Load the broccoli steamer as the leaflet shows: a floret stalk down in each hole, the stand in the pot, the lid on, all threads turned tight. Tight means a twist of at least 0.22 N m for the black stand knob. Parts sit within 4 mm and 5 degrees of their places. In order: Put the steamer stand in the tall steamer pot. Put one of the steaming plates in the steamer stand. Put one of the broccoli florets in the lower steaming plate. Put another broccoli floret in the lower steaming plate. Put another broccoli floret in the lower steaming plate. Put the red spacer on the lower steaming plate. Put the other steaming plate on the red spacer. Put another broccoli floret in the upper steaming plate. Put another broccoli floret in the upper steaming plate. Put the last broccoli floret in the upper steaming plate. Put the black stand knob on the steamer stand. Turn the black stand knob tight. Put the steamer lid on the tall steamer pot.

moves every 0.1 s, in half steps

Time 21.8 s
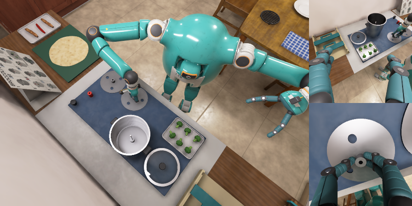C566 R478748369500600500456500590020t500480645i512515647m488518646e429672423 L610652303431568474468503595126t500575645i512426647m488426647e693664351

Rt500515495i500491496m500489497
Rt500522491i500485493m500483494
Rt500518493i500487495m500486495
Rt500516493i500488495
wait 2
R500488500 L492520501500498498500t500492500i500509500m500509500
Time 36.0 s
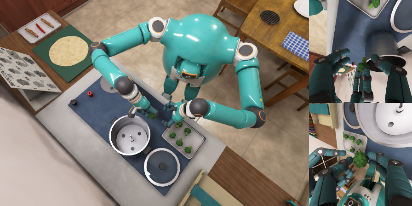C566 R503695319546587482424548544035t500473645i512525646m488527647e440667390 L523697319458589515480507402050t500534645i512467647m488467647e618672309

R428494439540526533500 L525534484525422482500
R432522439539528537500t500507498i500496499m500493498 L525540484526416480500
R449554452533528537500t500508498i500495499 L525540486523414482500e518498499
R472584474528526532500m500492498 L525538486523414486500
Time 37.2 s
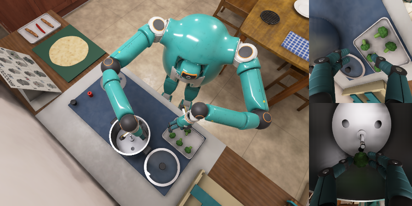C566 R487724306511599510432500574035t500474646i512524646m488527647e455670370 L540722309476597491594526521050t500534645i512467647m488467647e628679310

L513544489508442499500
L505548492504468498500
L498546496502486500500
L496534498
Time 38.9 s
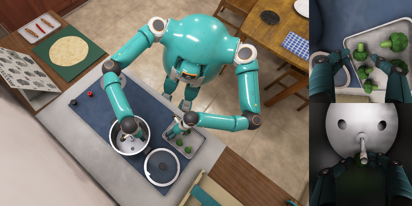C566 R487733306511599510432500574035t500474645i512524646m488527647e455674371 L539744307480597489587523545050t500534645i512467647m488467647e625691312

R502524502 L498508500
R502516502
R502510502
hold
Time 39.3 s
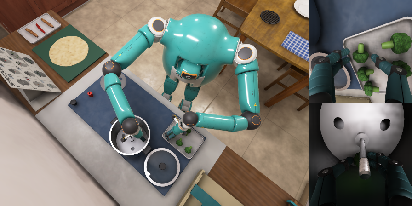C566 R487737307511599510432500574035t500474645i512524646m488527647e455676371 L538745307480597490587523544050t500534645i512467647m488467647e625692312

hold
hold
Rt500503499i500499500m500497499 Lt500492500i500508500m500509500
Rt500501500i500499500m500499500 Lt500488500i500512500m500512500
Rt500499500i500502500m500502500 Lt500488500i500512500m500512500
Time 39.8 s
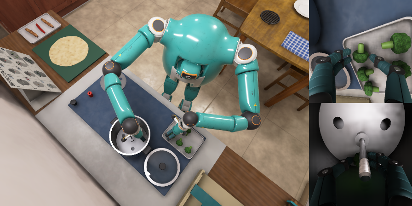C566 R488737307511599510432500574036t500473645i512525646m488528647e455676371 L538745307480597490587523544038t500528645i512472647m488473647e625692312

Rt500497500i500503500m500503500 Lt500499500i500501500m500501500
Rt500496500i500504500m500504500 Lt500498498i500500499m500503498
Rt500496500i500504500m500504500 Lt500494497i500502498m500505497
Rt500497500i500504500m500501500 Lt500495498i500502499m500504498
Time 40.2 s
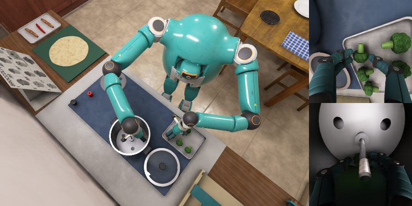C566 R488737307511599510432500574043t500469645i512529647m488531647e455676371 L538745307480597490587523545035t500527645i512475646m488474646e625692312

Lt500494499i500503499m500505499
R500488500 L500492500
R500470500 L500478500m500506499
R500442500 L502462500498510504500i500503500e508472495
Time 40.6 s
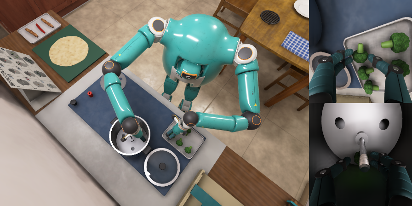C566 R488734306511599509433500574046t500468645i512531647m488531647e455675371 L538743307480597490587523545034t500526645i512475646m488474646e625691312

R500412500 L502448500496528506500
R502394500498500500500t500496500i500504500m500504500 L502440500493548510500
R504398504496496496500 L502444500493566514500
R505404508491490489500m500503500 L498448502491576517500
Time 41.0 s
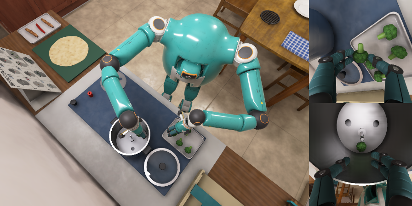C566 R488714307512599508432502573051t500465645i512533647m488534647e454665371 L539732307470595494594530513034t500526645i512475646m488474646e631684311

R507418511485486481500 L490454505487578519500t500493498i500503499m500507499
R513432519480482474500 L483462513482576521500i500504499
R520446528476480472500 L475464516478574524500t500492498m500508499
R529458538474478474500 L470466520474574528500i500505499m500508498
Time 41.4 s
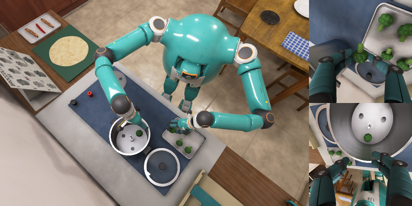C566 R491698310528596496425524562053t500464645i512535647m488535647e447662379 L535722309455589504580543458034t500526645i512476646m488474647e635683312

R537470547472480476500e453508563 L470468522472574528500t500492498
R542478553472480476500 L470466522470574530500t500495499i500503499m500507498
R544482555472480476500 L468466522468572532500t500494498
R540486549474482478500 L466466522465570534500t500493498i500504499m500508498
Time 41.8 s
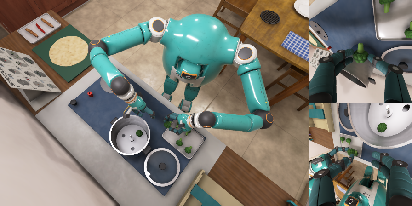C566 R500693321546587482424549542053t500464645i512535647m488535647e438665393 L528715314441579515534542416033t500526645i512476646m488474647e635685312

R535494537479486480500 L468468522461566537500t500491498
R529504520487490487500 L468468522459562539500t500494499i500502500m500506499
R522514504 L470468522459560539500
R514518497 L475472516465552536500e488518505
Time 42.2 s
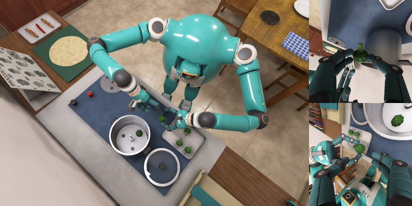C566 R507693326555580476426560531053t500464645i512535647m488535647e435668399 L521707320430566525482517403033t500525645i512476646m488474647e633690313

R508514497 L479480512474540528500e488512503
R504506498 L487488507483524517500
R502504498
L500500502498502502500
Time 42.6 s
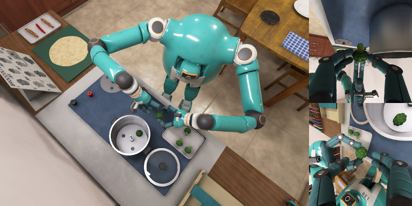C566 R508695325555580477426560531053t500464645i512535647m488535647e436669398 L517704321426560531461500408033t500525645i512476647m488474647e631692313

L500500500
hold
R502504500
R504510498
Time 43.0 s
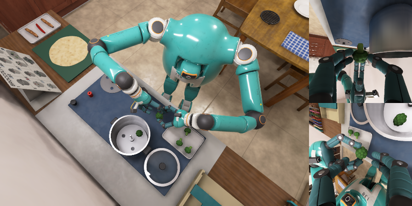C566 R509695325555580476426560531053t500464645i512535647m488535647e436669398 L517704321426560531461500408033t500525645i512476647m488474647e631692313

R510520495502498498500
R517526493
R519530491
R519528493
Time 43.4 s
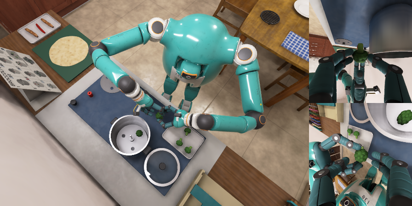C566 R512700324556580478427560531053t500464645i512535647m488535647e437672396 L517704321426560531461500408033t500525645i512476647m488474647e631692313

R514522495
R510516495
R506510496
hold
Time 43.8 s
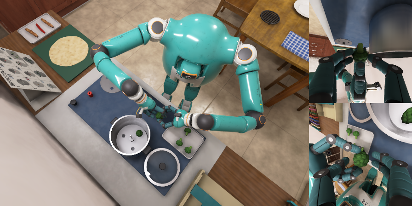C566 R514704323556580478427560531053t500464645i512535647m488535647e438674394 L517704321426560531461500408033t500525645i512476647m488474647e631692313

hold
Rt500504500i500496500m500496500
Rt500512500i500488500m500488500
Rt500512500i500488500m500488500
Rt500512500i500488500m500488500
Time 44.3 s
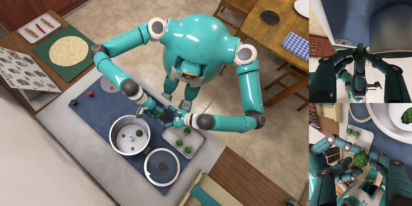C566 R514704323556580478427560531037t500472646i512526647m488527647e438674394 L517704321426560531461500408033t500525645i512476647m488474647e631692313

Rt500501499i500501499m500500499
Rt500504498i500499499m500498499
Rt500507497i500497498m500496498
hold
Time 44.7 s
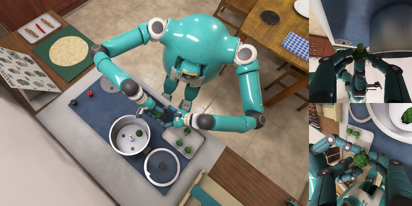C566 R514704323556580478426560531035t500473645i512526646m488526646e438674394 L517704321426560531461500408033t500526645i512476647m488474647e631692313

Rt500508498i500494499m500493498
Rt500508498
hold
Rt500509498 Lt500496499m500505499
Lt500499500i500501500m500502500
Lt500501500i500499500m500499500
Lt500502500i500498500m500498500
Lt500503500i500496500m500496500
Lt500504500i500495500m500495500
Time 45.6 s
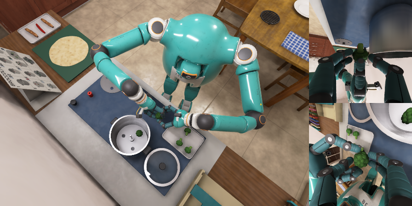C566 R514704323556580478426560531034t500474645i512525646m488526646e438674394 L517704321426560531461500408038t500528646i512474647m488472647e631692313

Lt500506500i500493500m500494500
hold
Li500496500
Lt500502500
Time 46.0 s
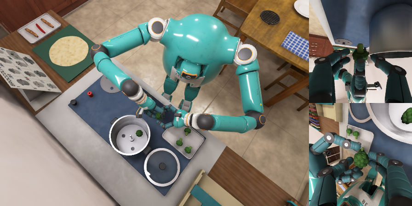C566 R514704323556580478427560531034t500474645i512525646m488526646e438674394 L517704321426560531461500408050t500534646i512467647m488467647e631692313

R500498502 L502498500
R492488503500498502500 L516488495
R478476502498494504500 L531478486496502500500
R456466493493478516500 L546478481480508499500
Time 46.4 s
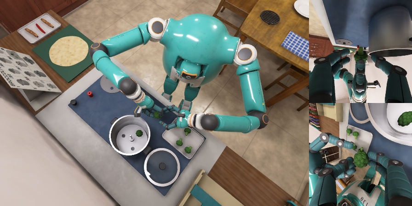C566 R511701323555581479424559527034t500474645i512525646m488526646e437673395 L522701319427561530460497408051t500535646i512467647m488466647e634691313

R437460481488460529500 L552488480462514497500
R424458468481444539500 L550510480440522494500
R417466462481434545500 L541532483424528492500
R415478460482430547500 L537544487419532488500
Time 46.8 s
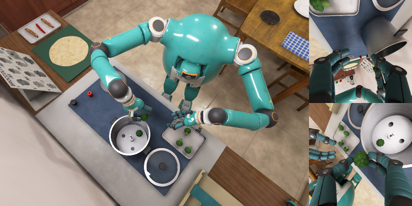C566 R493693316537592487408535484034t500474645i512525646m488526646e441665388 L532705315433574510444460427051t500535646i512467647m488466647e641685313

R415490460487428545500 L535546487419534484500
R413500459491426543500 L535544487421538478500
R413510457497424542500 L535544487424538470500
R419520460501422540500e533466464 L535544485426540464500
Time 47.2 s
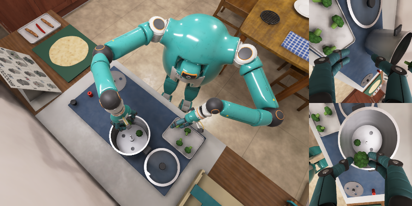C566 R474694308512599496425507434034t500474645i512525646m488526646e447660379 L540715311446582481421443477051t500535646i512467647m488466647e645681313

R428530465505422538500e532470468 L535544485429540461500
R452550474507428535500e526494474 L535544487435540455500
R477576486512436529500 L533544486440540449500
R492594495508458521500 L529546486446538450500e465474487
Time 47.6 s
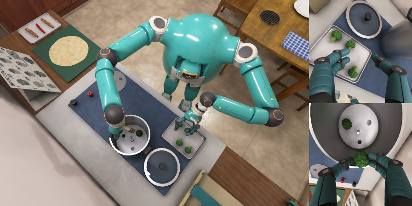C566 R465706304490599504465500406034t500474645i512525646m488526646e453658373 L548725308465582455407475526051t500535646i512467647m488466647e641677312

R498594498503478510500 L523546486453532456500e463458487
R500586500 L513546483470520472500e467464490
R502572500 L501544482485508487500e476482494
R502548500 L497538486496502496500e484496497
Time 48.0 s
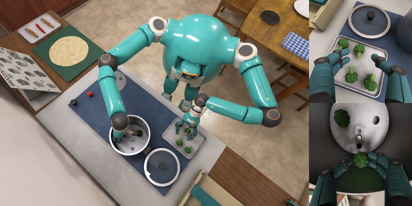C566 R465724304487599504471500404034t500474645i512525646m488526646e452667373 L551734304473578443409498541051t500535646i512467647m488466647e635671310

R500516498 L497524490e490494499
R500506500 L498516496
R500500500
hold
hold
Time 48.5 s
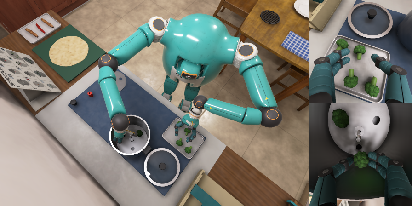C566 R465725304487599504471500404034t500474645i512525646m488526646e452668373 L550737303473578443409498541051t500535646i512467647m488466647e633670310

R502506502 L498508496500502500500e496496500
R506516504 L495516488e494492500
R506526504 L492524477500502500500e490490499
R506530504 L488528473500504500500e486488497
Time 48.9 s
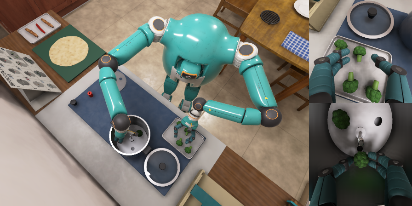C566 R466728304487599504471500404034t500474645i512525646m488526646e452669374 L549740300472578444409498542051t500535646i512467647m488466647e632669310

R504532504t500507498i500493498 L490530475e482486497
R500528502 L493524481500502500500e480484499
R498524502 L495512490e484482499
R496528504 L496510494e488488499
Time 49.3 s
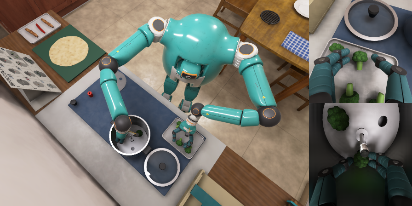C566 R466734305487599504471500404034t500474645i512525646m488526646e452672374 L548745296471578444410498544051t500535646i512467647m488466647e628665309

R496522502
R496514500
R496514502
hold
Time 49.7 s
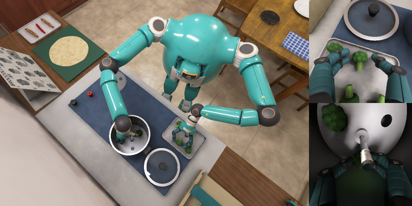C566 R466737305487599504471500404033t500474645i512525646m488524646e452674374 L547746296471578444410498544051t500535646i512467647m488466647e628665309

hold
hold
hold
Rt500504499i500497499m500498500 Lt500491500i500509500m500509500
Rt500499500i500499500m500499500 Lt500488500i500512500m500513500
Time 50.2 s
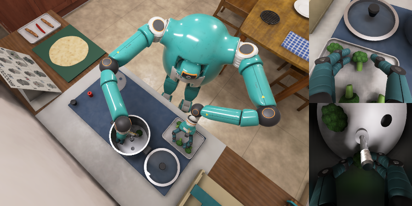C566 R466737305487599504471500404033t500474645i512526646m488524646e452674374 L547746296471578444410498544043t500530646i512470647m488470647e628665309

Rt500498500i500501500m500501500 Lt500488500i500512500m500513500
Rt500497500i500503500m500503500 Lt500499499i500500499m500501499
Rt500497500i500504500m500505500 Lt500496498i500499499m500503498
Rt500496500m500505500 Lt500493497i500502498m500506497
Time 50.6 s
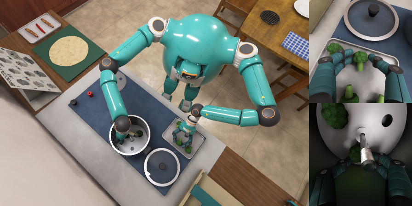C566 R465737305487599504471500404040t500471645i512529646m488527646e452674374 L547746296471578444410498544036t500527645i512475646m488473647e628665309

Ri500503500m500504500 Lt500492498i500504499m500507498
Lt500492498i500505499m500509498
R500490500t500499500m500502500 L500492500e496488500
R500470500m500502501 L500478502e492466501
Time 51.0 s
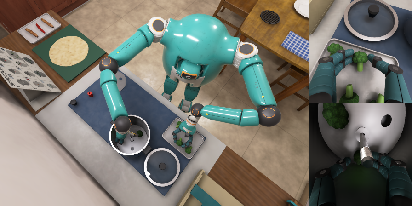C566 R465736305487599504471500404045t500468645i512531646m488530646e452674374 L547744296471578444410498544033t500525645i512477646m488474647e627664309

R500440500 L500458500500510504500t500495499i500502500m500507499e506438506
R502410500 L502436498501524510500e533414516
R504398502500504498500t500496501i500504501m500503500 L500426502501542518500e558408526
R504394502498512496500m500503500 L491426509500558528500t500493498i500503499m500508498e572414533
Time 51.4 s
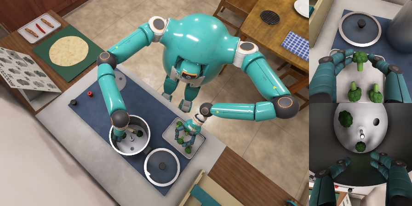C566 R466716305488599504468500405049t500466645i512533647m488533647e451665374 L547731296451574453423490563033t500526645i512477646m488474647e634647312

R508404505495530488500t500496500 L476436522497568534500t500492498e572448529
R513414509490550477500 L459446537493572540500i500504499m500509498e563502517
R519428513488558473500 L451456544491566541500e556548504
R529454518492556473500 L455466541491558537500e550584498
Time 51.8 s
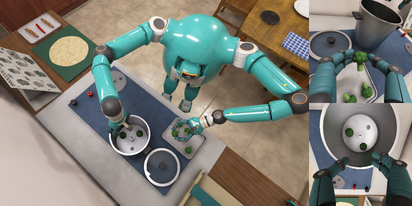C566 R469699308504600498437501422054t500464645i512534647m488534647e449658378 L537719305417553484468477592033t500525645i512477646m488474647e647645316

R537472521496554476500 L459470537489552535500e546610497
R541480521498550476500 L462474531489544535500
R542486523500546474500 L464476529489538535500
R542492525502544474500 L464476527489536537500
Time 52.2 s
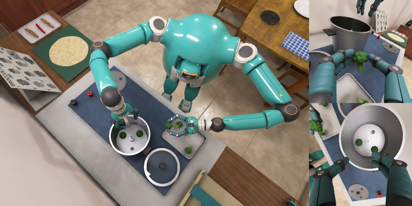C566 R479695312520598492415513450054t500464645i512534647m488534647e444659384 L528713312405530510504482598033t500525645i512477646m488474647e654669316

R548492530504550472500 L460474531489538541500e489658517
R562490535507560464500 L453470537486542549500e458680529
R569488539511568459500 L457470533486538547500e437666537
R571486543517568455500 L470478522491526535500t500493499i500502500m500508498e443616534
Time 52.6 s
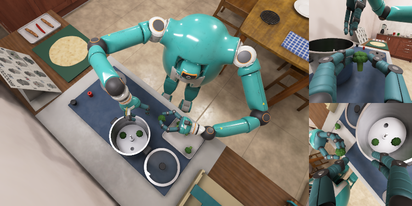C566 R493693320539591484408539493054t500464645i512534647m488535647e439661392 L519706320407502535535497593033t500525645i512477646m488474647e647703321

R569490541519562455500 L485488513497512520500t500495499i500501500m500507498e462562523
R564496533519556459500 L494496506499504508500e483526511
R553500522514542469500
R537514509507522482500
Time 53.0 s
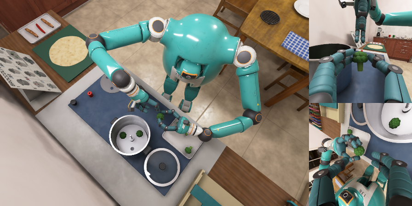C566 R506692326555581477425559529054t500463645i512534647m488535647e435664400 L518706321408497539539500592033t500526645i512477646m488474647e642711324

R522518500503508492500
R512516497
R506510496e502498496
hold
